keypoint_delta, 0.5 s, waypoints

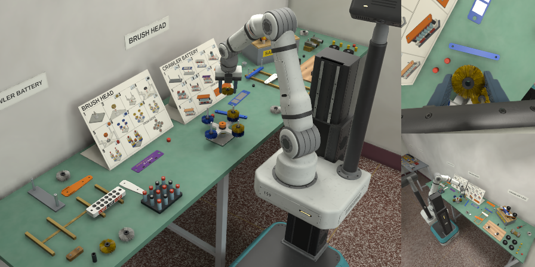R 118 1082 1855, 1 98 20, 100 0 -3, 51. Base. Camera 1239, 0 58 82, 100 0 0

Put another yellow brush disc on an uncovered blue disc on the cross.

R419512418493500481481500515 B500500500
